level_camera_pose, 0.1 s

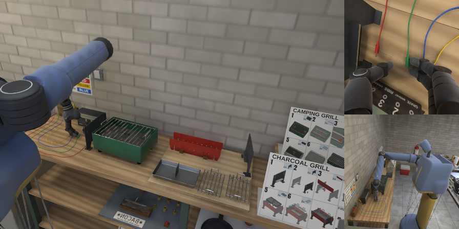R -564 896 1351, 28 96 -2, -96 28 3, 40, tips 0 -32 176, 15 30 178, -15 31 178. Base. Camera 932, 3 48 88, 100 -5 0
R359724588528596498404528503040t500500500i500500500m500500500 B500500500

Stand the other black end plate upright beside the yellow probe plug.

R360725587528596498404528505032t500506499i500494499m500495499
